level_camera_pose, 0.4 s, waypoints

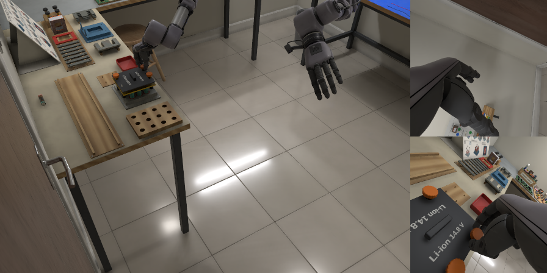R -286 878 1378, -1 100 -1, -65 0 76, 19, tips 15 30 124, 22 64 125, 5 63 126, -12 42 56, -28 40 51. L 333 659 887, 39 78 -49, 32 39 86, 96, tips 15 12 123, 26 -105 124, 5 -106 125, -16 -106 122, -40 -102 103. Base. Camera 1778, -1 69 73, 100 2 0
R428720595499600499435500576019t500500500i500500500m500500500r500500500l500500500 L583665472539578451532539586096t500500500i500500500m500500500r500500500l500500500 B500500500

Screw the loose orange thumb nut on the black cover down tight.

R428719595500600500459500591005t501509498i500497500m500494498r500500501l500500501 L583665472539578451532538587096
